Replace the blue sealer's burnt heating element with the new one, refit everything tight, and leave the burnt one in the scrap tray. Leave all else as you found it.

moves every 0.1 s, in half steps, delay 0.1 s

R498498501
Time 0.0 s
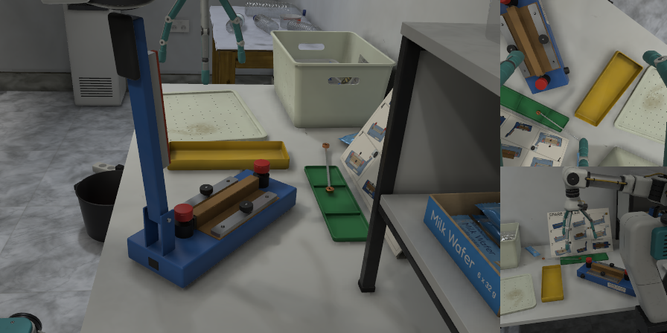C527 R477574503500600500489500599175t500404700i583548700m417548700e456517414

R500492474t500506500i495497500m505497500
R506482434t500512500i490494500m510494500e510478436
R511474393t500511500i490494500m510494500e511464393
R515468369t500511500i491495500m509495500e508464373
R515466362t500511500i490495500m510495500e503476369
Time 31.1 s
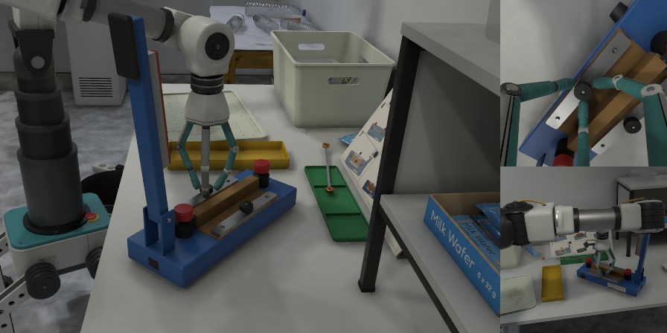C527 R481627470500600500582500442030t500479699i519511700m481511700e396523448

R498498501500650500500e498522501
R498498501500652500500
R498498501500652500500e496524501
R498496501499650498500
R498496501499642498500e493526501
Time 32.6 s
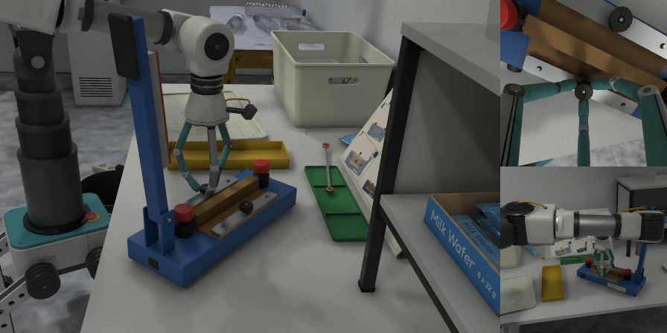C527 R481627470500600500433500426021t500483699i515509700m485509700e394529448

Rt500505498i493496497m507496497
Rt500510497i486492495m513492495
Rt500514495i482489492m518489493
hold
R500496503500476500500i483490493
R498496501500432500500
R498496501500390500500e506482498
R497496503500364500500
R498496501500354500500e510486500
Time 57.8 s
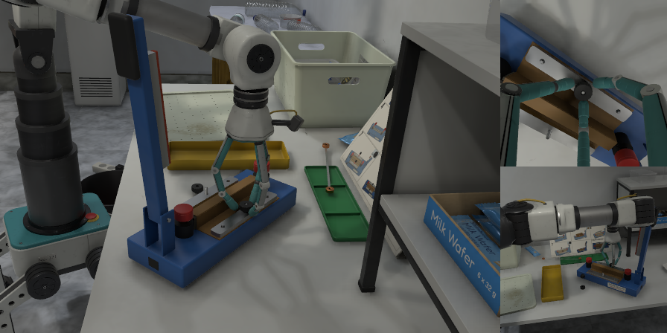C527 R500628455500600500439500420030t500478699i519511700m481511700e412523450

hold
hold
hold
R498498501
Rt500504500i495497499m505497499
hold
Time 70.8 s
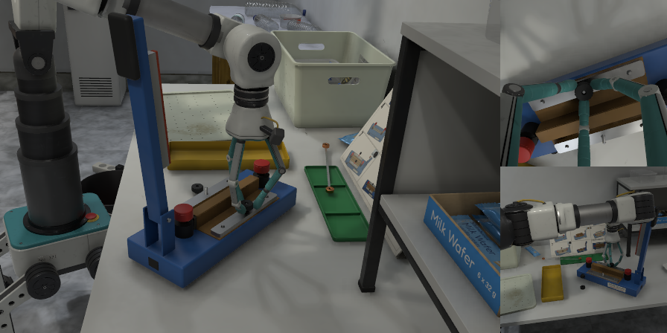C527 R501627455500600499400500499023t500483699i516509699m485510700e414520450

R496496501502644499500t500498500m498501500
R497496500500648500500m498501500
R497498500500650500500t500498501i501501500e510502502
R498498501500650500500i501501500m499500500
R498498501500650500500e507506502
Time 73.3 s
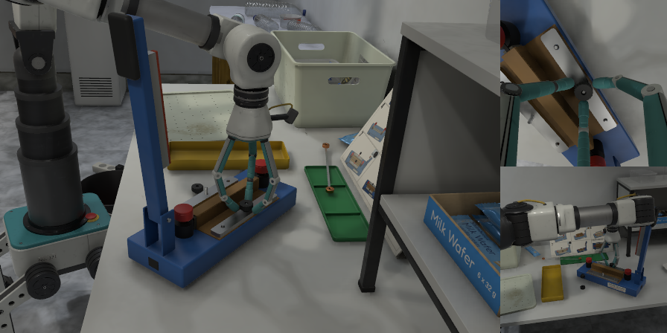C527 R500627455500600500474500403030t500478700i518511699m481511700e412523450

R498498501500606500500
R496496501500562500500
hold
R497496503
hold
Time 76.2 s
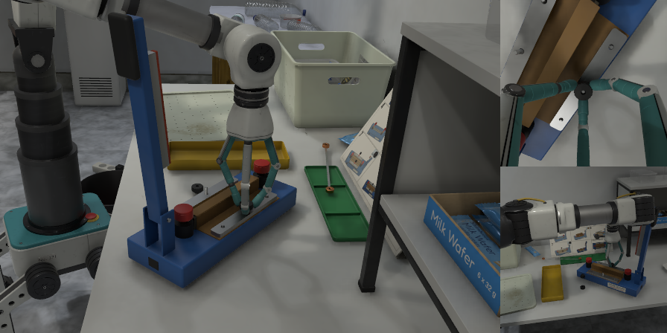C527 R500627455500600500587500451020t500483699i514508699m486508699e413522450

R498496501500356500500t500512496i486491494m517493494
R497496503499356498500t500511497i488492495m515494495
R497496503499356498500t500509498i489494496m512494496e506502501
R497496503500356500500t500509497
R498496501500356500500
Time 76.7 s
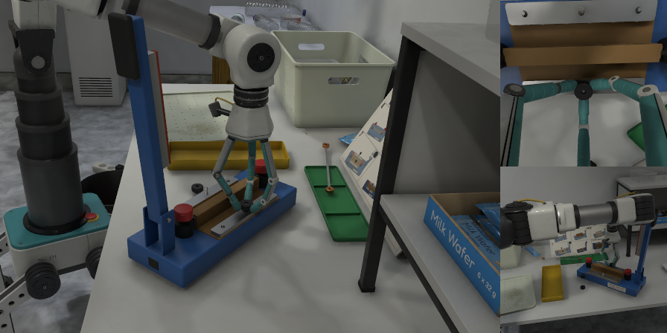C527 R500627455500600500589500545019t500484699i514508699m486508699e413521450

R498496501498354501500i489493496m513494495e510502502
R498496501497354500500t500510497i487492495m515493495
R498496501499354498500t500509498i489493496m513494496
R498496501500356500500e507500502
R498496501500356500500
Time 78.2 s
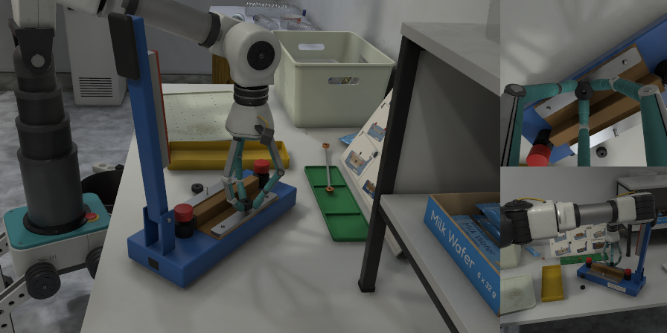C527 R500626455500600500402500518019t500484699i514508699m487508699e413521450

Rt500508498
hold
R496494501
R496482501500506500500
R499466506500514500500
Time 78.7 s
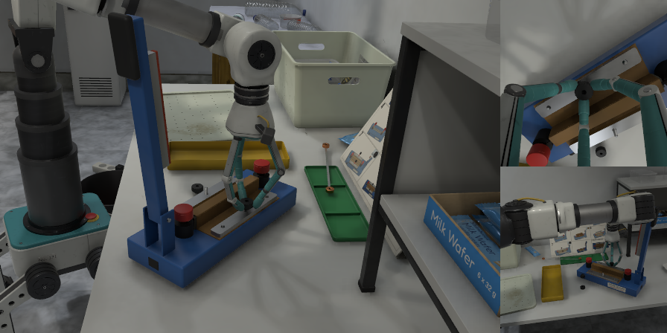C527 R501626455500600500402500517020t500484699i514508699m486508699e413521450

R510448528500518500500
R525440557500522500500
R539440587500522500500
R549448605500522500500e557508516
R555464615500522500500
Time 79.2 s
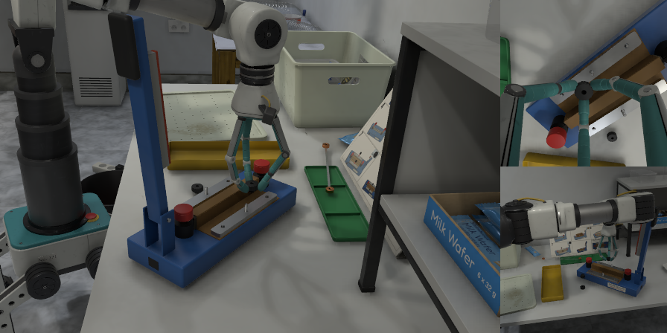C527 R504618461500600500404500528020t500484699i514508699m487508699e414520450

R557478621500522500500
R559490624500522500500
R559496624500520500500
R556512620500520500500
R551528611500522500500
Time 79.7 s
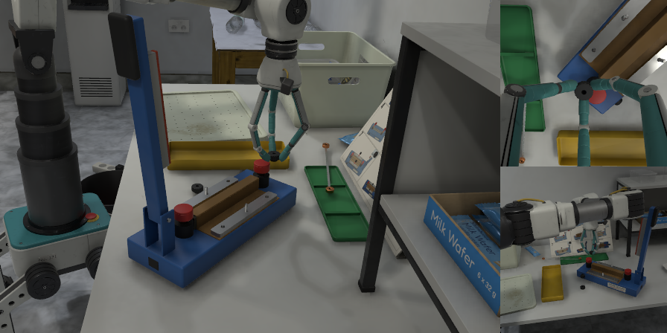C527 R515614484500600499409500542020t500484699i514508699m487508699e429521455

R544558596502522499500
R537582581502522499500
R527606563502522499500
R521616548502520499500t500509497i487494495m512492495
R514612533502516499500
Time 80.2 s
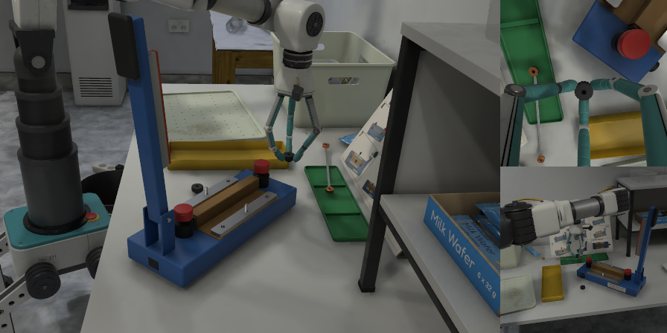C527 R525625503500600500417500555020t500484699i514508699m487508699e446523464

R506594521t500511497i485493495m514491495
R502562512t500512496i484491494m517490494
Rt500510497i486492495m515491495
Rt500508497i489494496m513493495
R497500500499500498500
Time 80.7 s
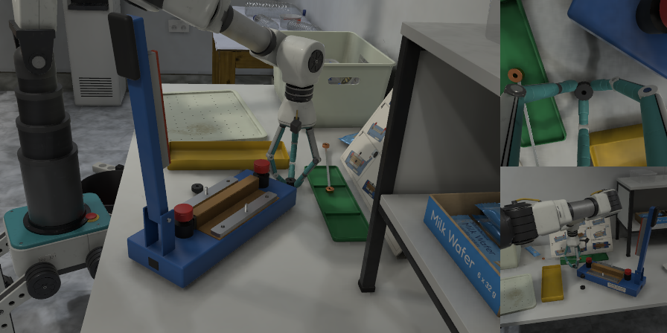C527 R527643507500600500421500561019t500484699i514509699m486508699e453527470

hold
Rt500508498
hold
Rt500504499i494497498m506496498
Rt500500499i500501500m500500501
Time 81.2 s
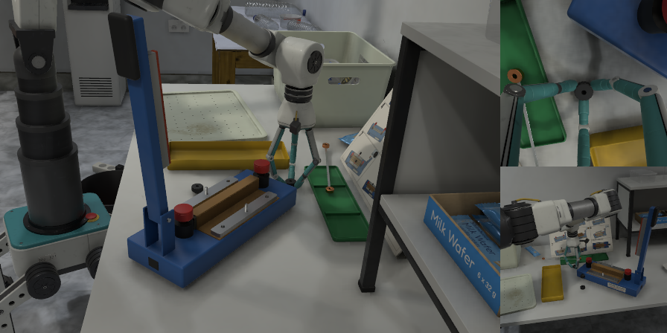C527 R527643507500600500421500561020t500484699i514509699m486508699e453527470

Rt500499500i501501500m499501500
Rt500499500i501501500m499501500
Rt500498500i502501500m499501499
Rt500497500i502501500m498501500
R497496503t500491500i507504500m492504500
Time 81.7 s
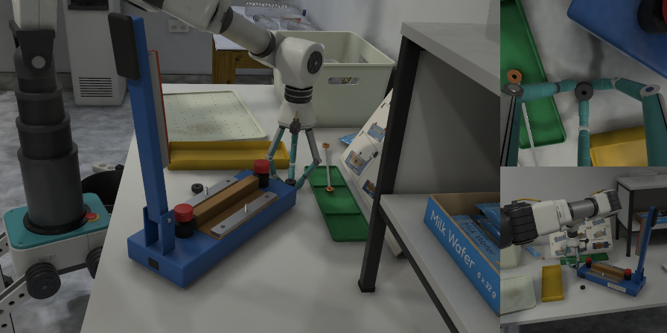C527 R527643507500600500421500561025t500481699i517510699m484510699e453527470

Rt500491500i508504500m491505500
Rt500493501
Ri503501501
R497488500
R497472500
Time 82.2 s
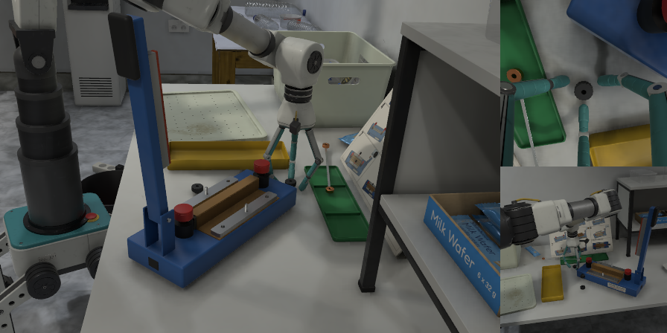C527 R527643507500600500421500561045t500471700i525515699m475515699e453527470

R495444497
R487414490
R478394479
R467384465
R455392451
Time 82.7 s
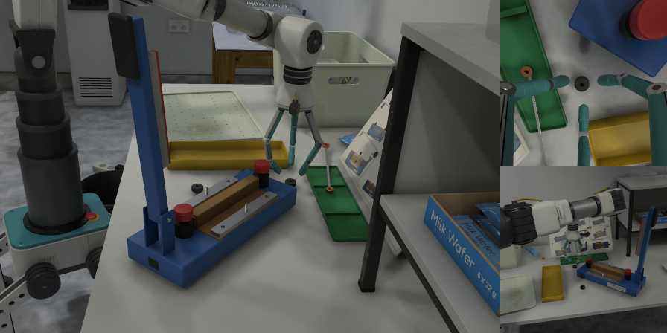C527 R525630505501600500421501561045t500471700i525515700m475515699e449524466

R444404440e423486452
R434428428
R424454415e407496452
R416476406e400496455
R412490401e395498459
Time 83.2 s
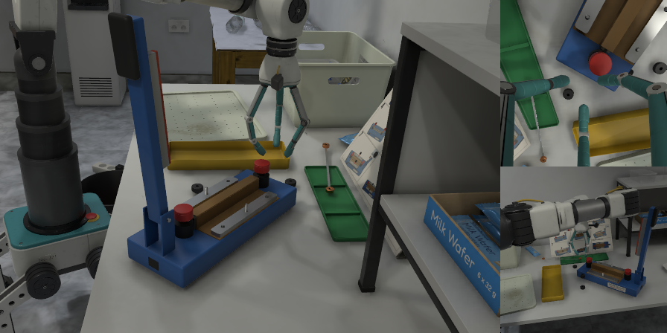C527 R514615492501600500421501561045t500471700i525515700m475515699e433521457

R410500401e397496465
R411506400e399494471
R411512402e404494477
R411520400e408492482
R426520418e426494488
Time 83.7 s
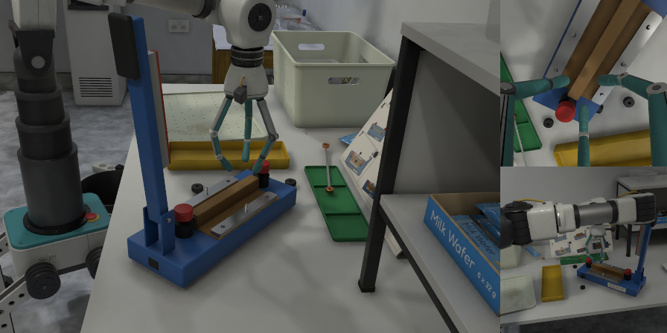C527 R497616472501600500421500561045t500471700i525515700m475515699e411520449

R452512446
R476504476
hold
hold
hold
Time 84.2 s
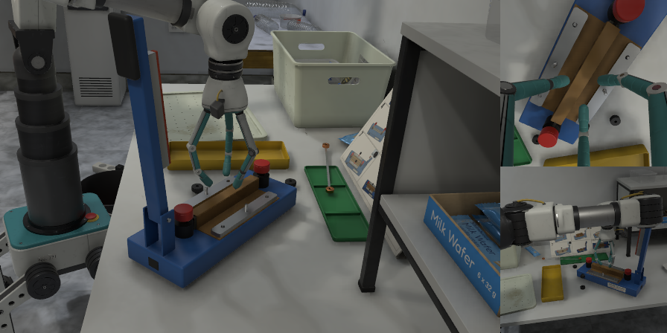C527 R489618464500600500421500561045t500471700i525515700m475515699e401519448

R498518501
R498538501498498501500
R497552500
R500548500
R497532500500500500500
R498516501
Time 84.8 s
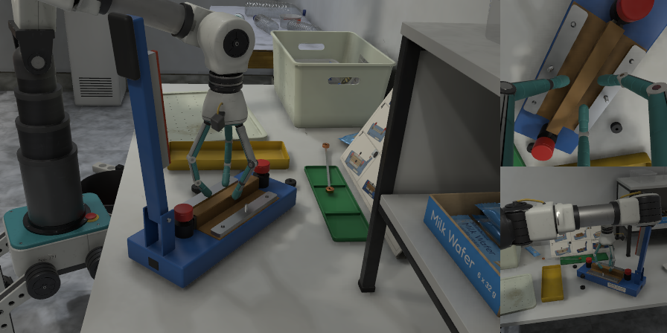C527 R489625463500600499420500560045t500471700i525515700m475515699e404519448

hold
hold
hold
Rt500503500i497498500m502499500
Rt500509500i492495500m507496500
Rt500503500i498499500m501499500
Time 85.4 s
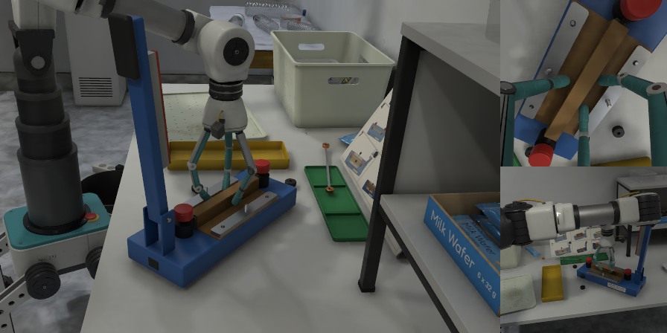C527 R489628463500600500420500560044t500472700i525514700m475515699e405519448

Rt500506499i493496498m507496499
Rt500511497i486492495m514492496
Rt500517495i479488493m521488493
Ri485489495m514490495
Rt500518494i491489496m508490496
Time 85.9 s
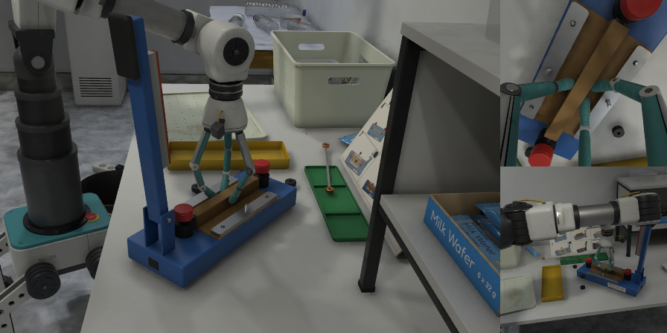C527 R489628463500600500420500560020t500479699i510509697m489509697e405519448

Rt500517495i495488497m504489498
Rt500516495i496487497m504488497
hold
Ri496486497m503487497
hold
R498490501
R498478501t500517495i498486497m502488498e500506500
R498460501e492504499
R498442501i499486497m501487498e486502499
R498424501e483500498
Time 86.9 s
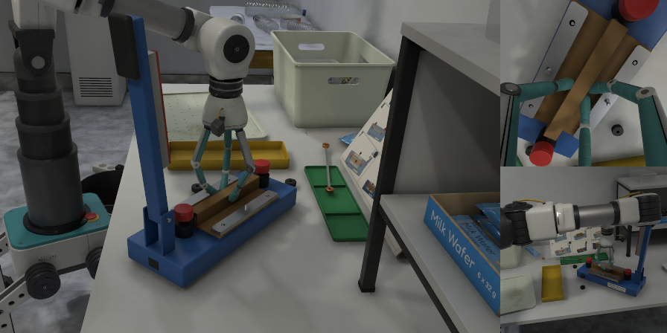C527 R489626463500600500420500560017t500479699i509508697m491508697e404519448

R500414500
R508420491
R521440475t500519494i499487497m500488497
R540466457
R554486443
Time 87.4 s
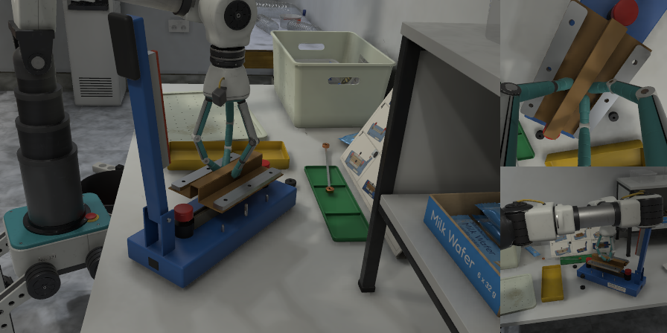C527 R490612462500600500420500560017t500478699i509507697m490507697e401518448

R561498433e562510509
R565502427e566514511
R565504427
R566504429
R566504429
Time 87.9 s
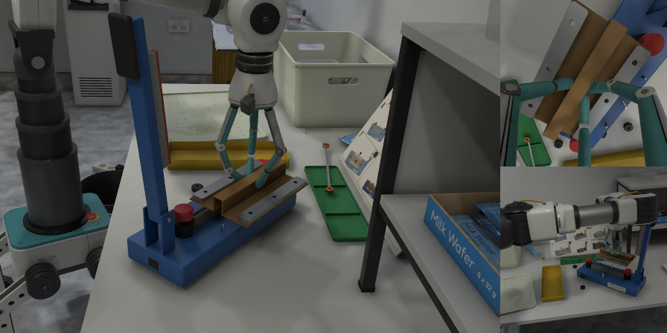C527 R502611449499600500420499560017t500478699i509507697m490507697e411520449

R566504429
R557516436
R542538450
R525564470
R510584484
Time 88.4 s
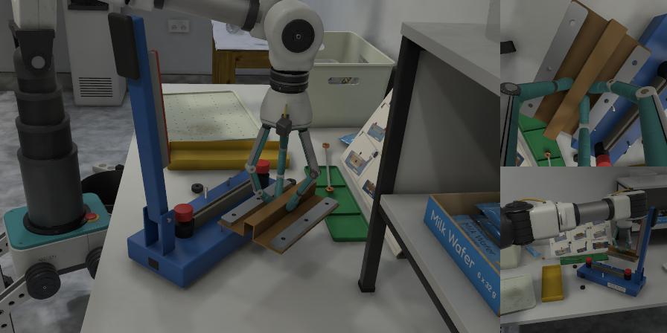C527 R514615436499600500420499560017t500478699i509507697m490507697e425521453

R503596495
R497598500
R497588500
R496570501
R496546501
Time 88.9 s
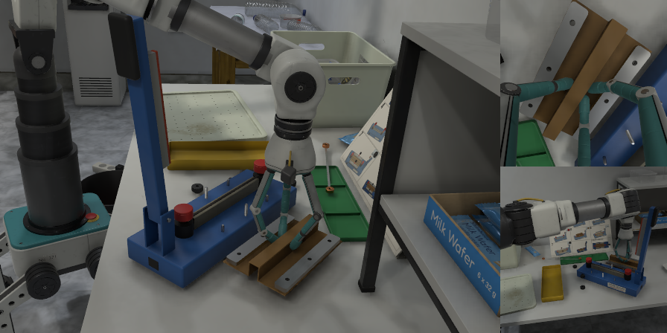C527 R516633434499600500420499560017t500478699i509507697m490507697e434522457

R494524502
hold
hold
hold
hold
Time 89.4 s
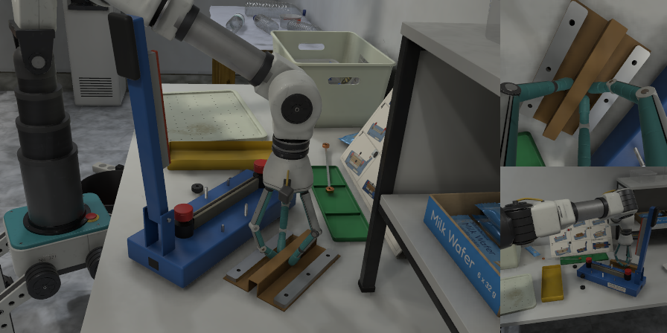C527 R516640433500600500420500560017t500478699i509507697m490507697e437523459

hold
Rt500510497i500494499m500494499
Rt500501500i500500501m500500501
Rt500499500i501500500m499500500
R497498503t500499500i502501500m498501500
R497498503t500499500i503501500m497501500
Rt500498500i503501500m497501500
Rt500492500i513505501m489505501
Rt500494500m489505502
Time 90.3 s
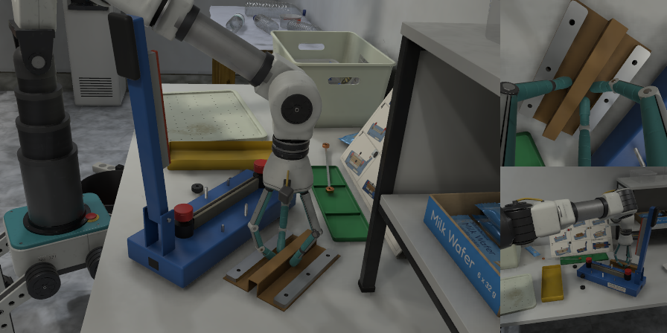C527 R516640433500600500420500560026t500474700i512510698m487509697e437523459

Rt500498500i510504502m491504502
Rt500502500m496502501
R495486504500508500500i502501501m498501500
R495470504500522500500
R494452515500536500500i501500500m499500500
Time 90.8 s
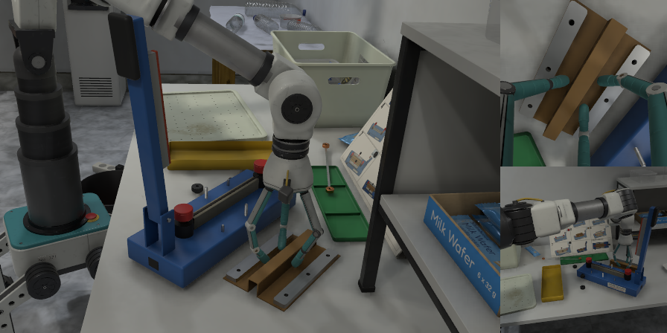C527 R516640433500600500421500562045t500470700i524515700m476515699e437523459

R491438530500546500500e470496485
R488432548500550500500e464496480
R486432563500550500500e462498482
R485436571500550500500
R486440575500550500500
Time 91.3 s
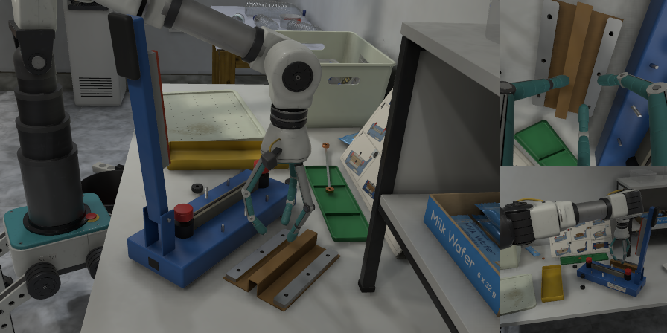C527 R515628441500600499443500582045t500470700i525514700m475514699e430522455

R484446579500550500500
R485454584500550500500
R482460586500550500500
R485464589502550499500
R483468591503550500500
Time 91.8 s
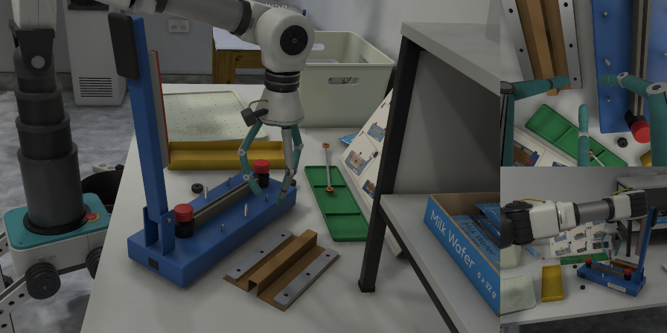C527 R513619456500600499474501597045t500470700i525514700m475514699e423520453

R483470591503550500500e500504500
R482476592501550502500e507506502
R483482593500550500500
R484488595500550500500
R483492596500550500500
